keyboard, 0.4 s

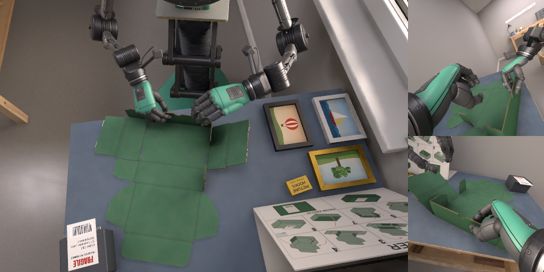R -125 750 400, 50 86 -11, -1 -12 -99, 0, tips 19 39 122, 21 50 124, 8 49 124, -12 46 120, -27 49 110. L -10 630 350, -61 78 -13, 69 60 40, 27, tips 16 -27 123, 21 -68 125, 4 -69 125, -12 -67 122, -28 -70 110. Base. Camera 1626, 0 92 40, 100 0 0

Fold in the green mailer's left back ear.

L> a9 f20 w13 i10 q11 l1 x27 thumb 1 -14 -4 index 0 7 -2 middle 0 5 -1
